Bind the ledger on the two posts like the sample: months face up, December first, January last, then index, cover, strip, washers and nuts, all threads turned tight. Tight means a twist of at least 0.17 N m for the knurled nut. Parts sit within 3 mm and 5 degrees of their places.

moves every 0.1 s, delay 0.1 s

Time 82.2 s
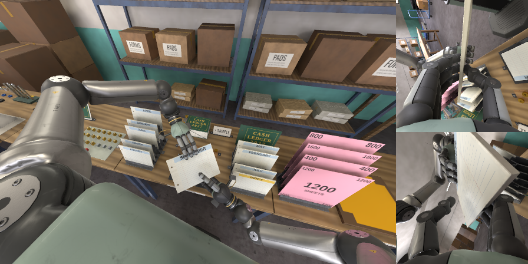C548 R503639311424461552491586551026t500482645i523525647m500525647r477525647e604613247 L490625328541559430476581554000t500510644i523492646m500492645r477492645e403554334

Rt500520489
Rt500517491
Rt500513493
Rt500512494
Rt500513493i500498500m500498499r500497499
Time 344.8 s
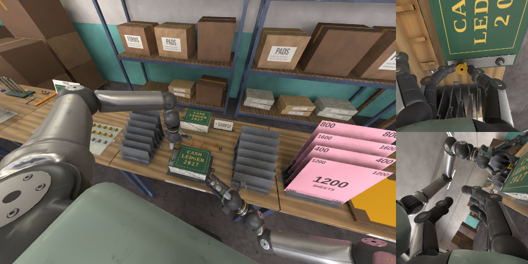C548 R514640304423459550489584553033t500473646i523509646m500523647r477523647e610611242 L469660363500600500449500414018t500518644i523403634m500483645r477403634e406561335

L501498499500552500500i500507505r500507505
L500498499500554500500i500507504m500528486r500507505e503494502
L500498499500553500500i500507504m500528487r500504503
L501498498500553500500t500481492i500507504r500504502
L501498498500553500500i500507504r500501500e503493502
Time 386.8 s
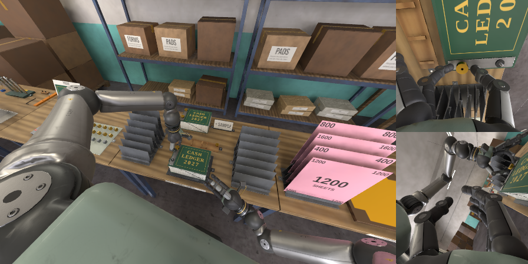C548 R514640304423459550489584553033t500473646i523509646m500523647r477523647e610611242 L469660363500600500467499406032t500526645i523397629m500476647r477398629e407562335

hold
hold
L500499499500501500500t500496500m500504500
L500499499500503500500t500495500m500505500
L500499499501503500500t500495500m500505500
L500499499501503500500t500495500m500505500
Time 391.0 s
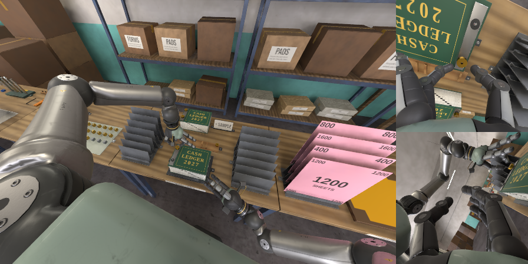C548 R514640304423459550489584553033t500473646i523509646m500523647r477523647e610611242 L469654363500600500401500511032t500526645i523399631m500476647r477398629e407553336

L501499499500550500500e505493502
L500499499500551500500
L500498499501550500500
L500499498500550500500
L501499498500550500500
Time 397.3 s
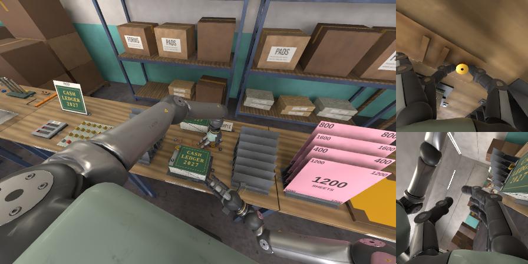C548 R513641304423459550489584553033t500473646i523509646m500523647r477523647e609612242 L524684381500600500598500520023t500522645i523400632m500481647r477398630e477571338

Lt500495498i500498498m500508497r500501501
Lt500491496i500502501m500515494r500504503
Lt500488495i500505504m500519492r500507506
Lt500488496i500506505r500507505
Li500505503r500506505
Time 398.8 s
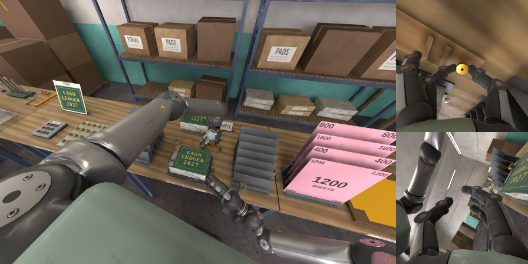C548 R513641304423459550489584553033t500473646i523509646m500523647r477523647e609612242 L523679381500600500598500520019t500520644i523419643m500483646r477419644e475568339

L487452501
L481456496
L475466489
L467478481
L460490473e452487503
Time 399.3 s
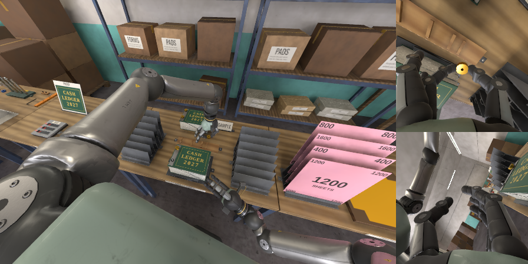C548 R513641304423459550489584553033t500473646i523509646m500523647r477523647e609612242 L514657379500600500598500520019t500520644i523422645m500483646r477421645e458552345

L456496468e451490500
L455498466
L457498467
L456499466
L456498467
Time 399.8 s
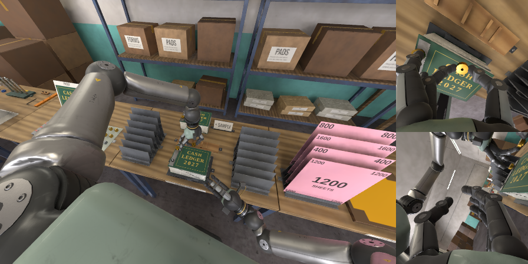C548 R514641304423459550489584553033t500473646i523509646m500523647r477523647e609612242 L490656363501600500598499520019t500520644i523423645m500483646r477421645e431548344

L457499467
L459500469
L464501472
L471503477
L480504483
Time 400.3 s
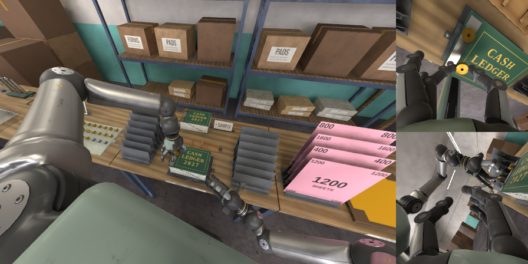C548 R514641304423459550489584553033t500473646i523509646m500523647r477523647e609612242 L469656347501600500598499520019t500520644i523423645m500483646r477421645e406548335

L487504489
L494502494
L498501497
hold
hold
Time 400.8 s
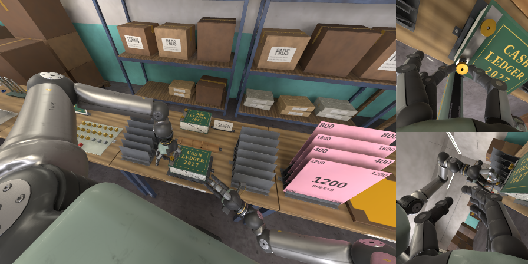C548 R514641304423459550489584553033t500473646i523509646m500523647r477523647e609612242 L463658343500600500598500520019t500520644i523423645m500483646r477421645e400550332

hold
hold
L501499499
L502499499e506495503
L502499499e506495503
Le502500501
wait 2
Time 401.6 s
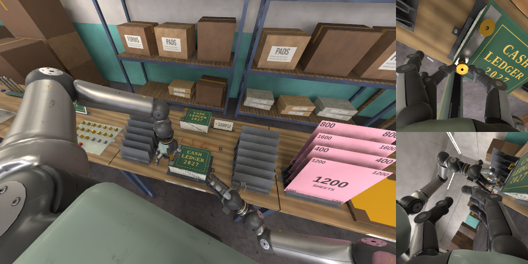C548 R514640304423459550489584553033t500473646i523509646m500523647r477523647e610611242 L464656343500600500598500520019t500520644i523423645m500483646r477421645e400548332

L500500499
hold
L500500500
L500501500
hold
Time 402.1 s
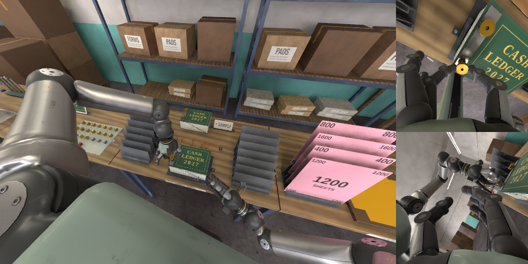C548 R514640304423459550489584553033t500473646i523509646m500523647r477523647e610611242 L464657343500600500598500520019t500520644i523423645m500483646r477421645e401548332

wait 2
L500499499
L500500499
L499502499
L499503499
L500504499
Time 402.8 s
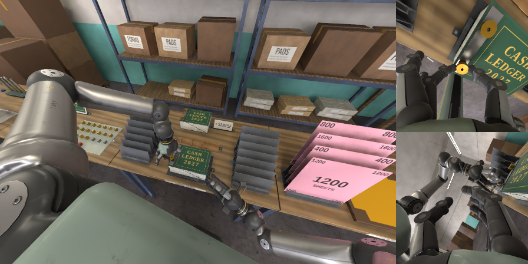C548 R514640304423459550489584553033t500473646i523509646m500523647r477523647e610611242 L463658344500600500598500520019t500520644i523423645m500483646r477421645e401548332

L501505498e503507502
L500505498e499509500
L500503499r500501501e499508500
Lt500488496m500517494
hold
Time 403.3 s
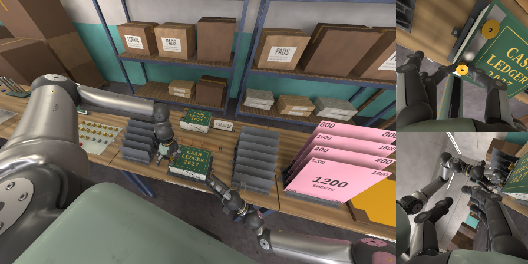C548 R514640304423459550489584553033t500473646i523509646m500523647r477523647e610611242 L464660344500600500598500520019t500520644i523423645m500483645r477421645e400552332

Lr500501500
hold
L499502499500503500500t500486494i500499500m500521491r500499499
L499502499500519500500t500478490i500498499m500532483r500498499
L500501499500535500500t500476489i500499500m500535481
L500501499500542500500
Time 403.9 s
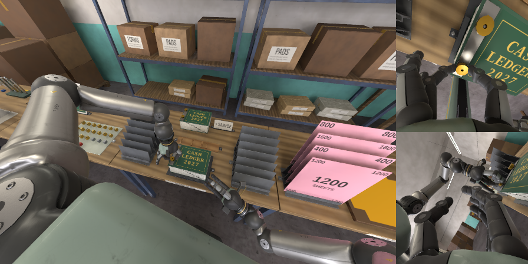C548 R514640305423459550489584553033t500473646i523509646m500523647r477523647e610611242 L464660344500600500600500502018t500519644i523421645m500484645r477422645e400552332

L500501500500545500500i500501500r500501500e505495503
L500501500500545501500
L500501500500544500500
L500501500500545500500
L500501500500541500500
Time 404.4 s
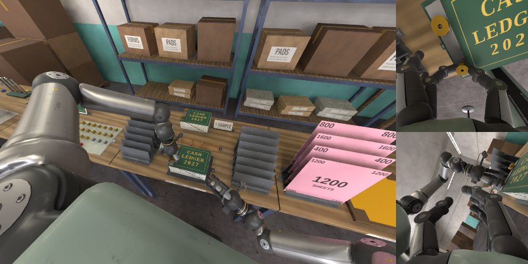C548 R514640305423459550489584553033t500473646i523509646m500523647r477523647e609612242 L464661344500600499569499428017t500519644i523422645m500484645r477423645e401550333

L500501500500527500500
hold
hold
hold
L500501500500499500500t500487495m500519492
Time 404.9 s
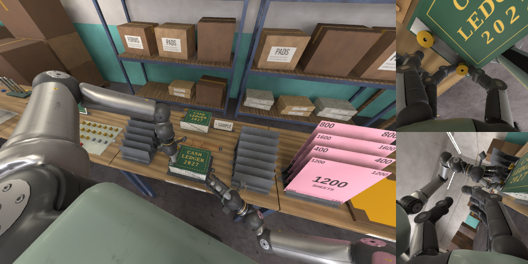C548 R514640305423459550489584553033t500473646i523509646m500523647r477523647e610612243 L464661344500600500543500410017t500519644i523422645m500484645r477423645e402550333

L500501500500498500500t500499500m500501500
L500501500500497500500t500501500m500499500
L500501500500497500500
L500501500501495500500t500500499e504496502
L500500499501492500500t500501500i500498499m500499500r500498499
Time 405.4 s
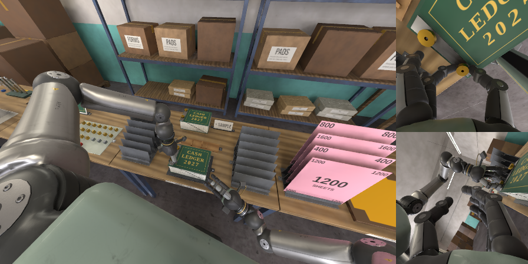C548 R514640304423459550489584553033t500473646i523509646m500523647r477523647e610611242 L464661344500600499547499412022t500522644i523422645m500482646r477423645e402550333

L500499499500485500500t500502500i500497499m500496500r500497499
L500499499500475500500t500502500
L500499499500463500500t500502500r500498499
L500499498500454500500i500495498r500495498
L500499498500449500500i500488493m500498500r500488493
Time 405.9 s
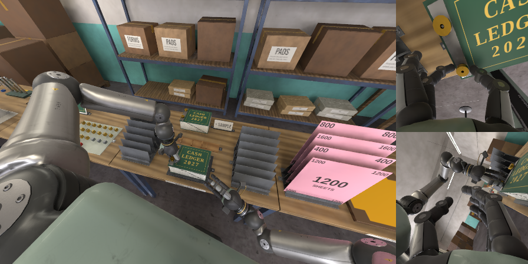C548 R514640304423459550489584553033t500473646i523509646m500523647r477523647e610611242 L464661344500600500583500444028t500524644i523419643m500479646r477420644e402550333

L500499499500449500500i500485490m500498501r500484490
L500499499500448500500t500501501i500487491r500485490e500503501
L500499499501448500500i500489492r500488492
L501499499501448501500i500492494
L500499498500448500500r500497497
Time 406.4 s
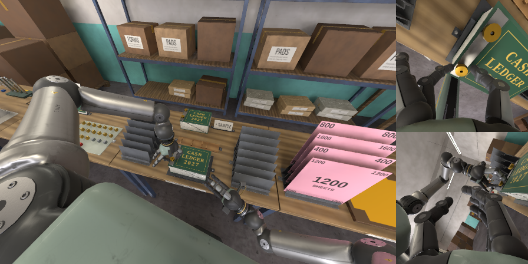C548 R514640304423459550489584553033t500473646i523509646m500523647r477523647e610612242 L464661344500600500593500536031t500526645i523402632m500476646r477400631e400553332

L501499499500449500500r500499499e501503501
L500499499500448500500r500497497
L500499499500449500500i500499499
L500499498500447500500e499501500
L500499499500448500500
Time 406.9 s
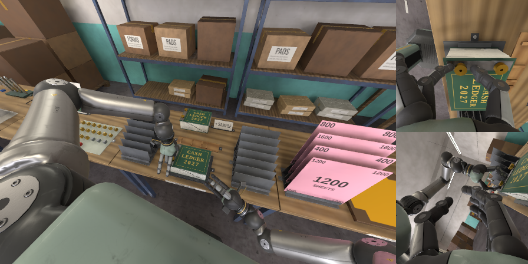C548 R514640304423459550489584553033t500473646i523509646m500523647r477523647e610611242 L464661344500600500522500597032t500526645i523398629m500476647r477400632e399555331

L501499499500449500500
L500500499500449500500
L500499499501449500500
L500499499501448500500e502501501
L500499498500449500500
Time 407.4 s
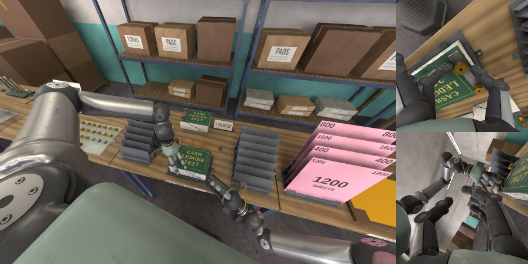C548 R514640304423459550489584553033t500473646i523509646m500523647r477523647e610611242 L464661344500600500432500573032t500526645i523398629m500476647r477400632e399557331

L501499498500448500500
L500499499500448500500
L500499499500448500500
L500499499500448500500e502501501
L501499499500449500500
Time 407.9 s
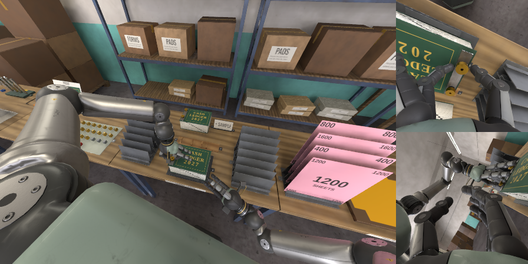C548 R514640304423459550489584553033t500473646i523509646m500523647r477523647e610611242 L464661344500600500401500485032t500526645i523398629m500476647r477400632e398558331

L501499499500453500500
L500500498500470500500
hold
L500499498500498500500
hold
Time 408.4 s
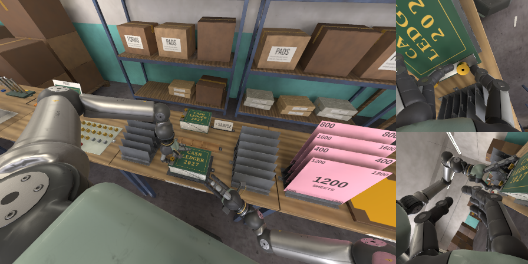C548 R514640304423459550489584553033t500473646i523509646m500523647r477523647e610611242 L464661344500600500424500435032t500526645i523398629m500476647r477400632e398559330

hold
L501498499500502500500t500498500m500502500r500497497
L501498498501503500500t500494500m500505500
L500497498501503500500
L500497498500503500500t500494500m500505500
L500498498500504500500t500497500m500502500r500497497
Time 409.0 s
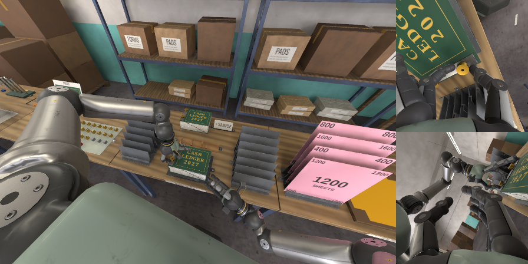C548 R514640304423459550489584553033t500473646i523509646m500523647r477523647e610611242 L464661344500600500422500437025t500522645i523398629m500480647r477401632e398559330

L501498498500505500500t500490496i500502502m500514495r500498498
L501497498500510500500t500482492i500505504m500526488r500501501
L501497498500518500500t500479490i500506505m500531484r500504503
L501497498500533500500t500481491i500506505m500528486r500506505e502495502
L500497498500546500500t500481492i500506505r500507505
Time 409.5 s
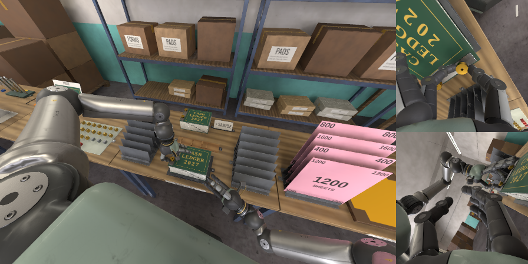C548 R514640304423459550489584553033t500473646i523509646m500523647r477523647e610611242 L464660343500600500412500452018t500519645i523401632m500483646r477403634e398559330

L501497498500551500500t500482493i500507505m500527488r500507505
L501497498500552500500i500507505
L501497498500553500500i500507504m500526488r500505503e502495502
L500498499500552501500t500482493i500507504
L500498499500552501500t500483493i500507504m500524489r500503502
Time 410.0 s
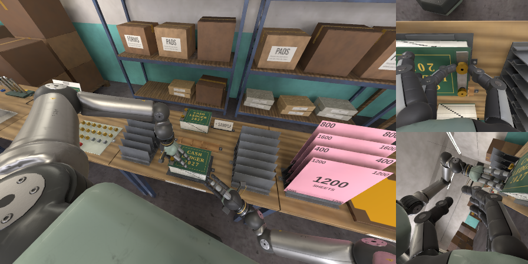C548 R514640304423459550489584553033t500473646i523509646m500523647r477523647e610611242 L464660343501600500409501542018t500519645i523410639m500483646r477411640e398557330

L500498498500553500500t500484494i500507504m500523490r500503502
L500498498500553500500i500507504e502493502
L500498499500553500500t500485494i500506503m500522490r500501500
L501497499500552500500
L501497499500553500500m500521491
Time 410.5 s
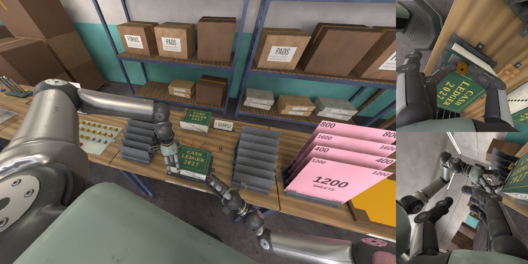C548 R514640304423459550489584553033t500473646i523509646m500523647r477523647e610611242 L464660343500600500485500599018t500519645i523420644m500483646r477416643e399555331

L500498499500552500500r500503501
L500498499500553500500e503495502
L501498498501553500500r500505502
L501498498501552500500t500486494r500505502
L500497499500553500500
